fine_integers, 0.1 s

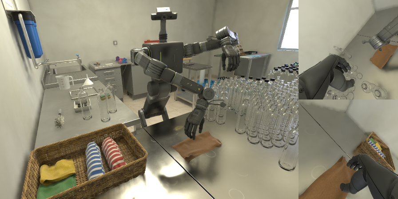R 556 -118 95, 1 2 -100, 32 -95 -2, 58, tips 15 10 125, 21 83 126, 4 84 126, -13 84 121, -27 86 110. L 441 184 393, 0 0 -100, -96 27 0, 30, tips 15 -24 125, 21 -69 125, 4 -69 125, -13 -70 122, -28 -72 110. Base. Camera 1111 -640 604, -84 38 -38, 43 90 -4
55581,-11766,9521,-30809,-5092,-170,5823,1502,1025,12468,2106,8340,12554,403,8356,12561,-1275,8397,12134,-2737,8620,10960,44121,18359,39324,18965,-25030,14,3049,1520,-2399,12453,2116,-6946,12521,401,-6949,12518,-1298,-7018,12177,-2752,-7164,10959,0,0,0

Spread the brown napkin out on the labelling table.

55174,-10263,7824,-31257,-3102,-138,6073,1499,872,12469,2105,8452,12553,403,8476,12561,-1273,8510,12134,-2735,8650,10961,44185,18317,39323,18947,-25024,-39,3065,1549,-2459,12457,2113,-6951,12519,406,-6870,12513,-1295,-7024,12174,-2748,-7181,10959,-9,-4,0
